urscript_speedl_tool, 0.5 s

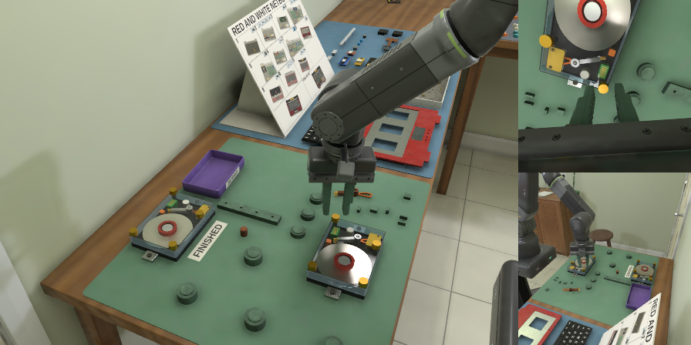R 133 552 641, 0 100 -1, -100 0 2, 25. Base. Camera 616, -1 59 81, 100 2 0

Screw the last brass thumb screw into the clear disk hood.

speedl(in_tool([-0.007, -0.003, 0.039, 0.00, -0.01, -0.16]), a=5)
rq_move(196)
set_base([0.000, 0.000, 0.000])
